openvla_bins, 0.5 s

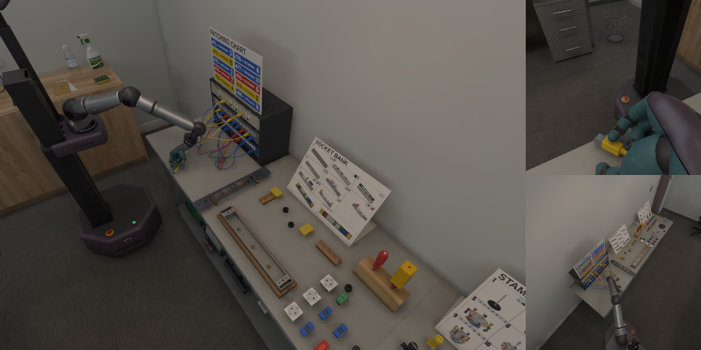R -454 -39 1497, -2 99 14, -99 -4 11, 15, tips 15 26 124, 15 68 125, 7 43 74, -10 41 66, -22 39 60. Base. Camera 1842, 2 -71 -70

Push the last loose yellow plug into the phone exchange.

127 124 125 128 131 125 21 128 131 128 128 124 128 128 128 128 128 128 128 128 128 128 128 128 128
